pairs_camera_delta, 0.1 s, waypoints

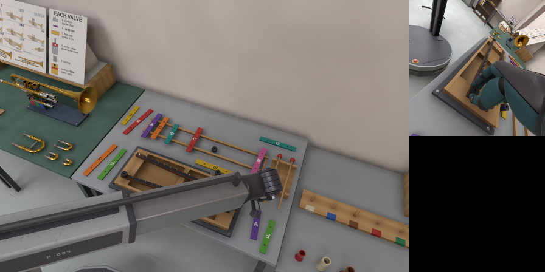R 80 249 1010, 0 65 76, -94 -25 22, 16, tips 15 33 122, 24 63 123, 6 65 122, -8 29 64, -17 31 56. Base. Camera 1000, 1 -65 -76

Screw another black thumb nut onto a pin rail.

position x=-1 y=+1 z=+1 rotation rx=+0.2 ry=+26.7 rz=+31.3 grip=-14 thumb thumb_x=+3 thumb_y=+17 thumb_z=-6 index index_x=-1 index_y=-8 index_z=-2 middle middle_x=+0 middle_y=-8 middle_z=-3 ring ring_x=+0 ring_y=+0 ring_z=-1 little little_x=+1 little_y=+0 little_z=+1 | base forward=+0 left=+0 turn_left=+0.0
